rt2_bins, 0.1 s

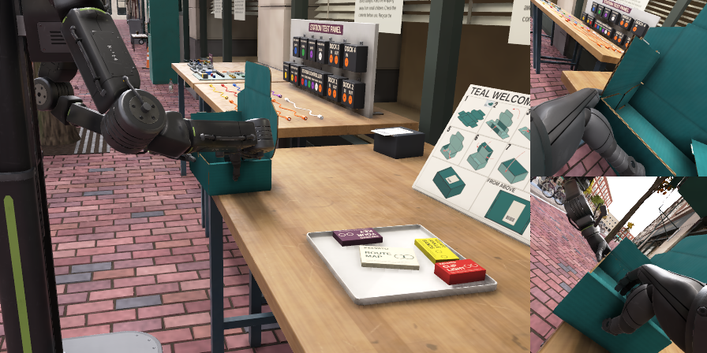R 403 -91 861, -4 44 -90, -6 89 44, 47, tips 11 6 104, 17 65 105, 4 66 105, -11 65 102, -24 63 92. L 355 87 846, 78 -48 -41, -49 -87 10, 81, tips 13 19 98, 17 -97 99, 4 -97 101, -10 -99 97, -24 -96 80. Base. Camera 155 -1387 1236, 24 93 -29, 97 -25 1

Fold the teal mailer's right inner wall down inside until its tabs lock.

0 128 129 127 116 128 129 155 128 128 128 129 129 128 128 127 128 128 128 128 128 128 128 128 128 128 128 128 128 0 128 128 128 129 127 128 128 128 128 128 128 128 128 128 128 128 128 128
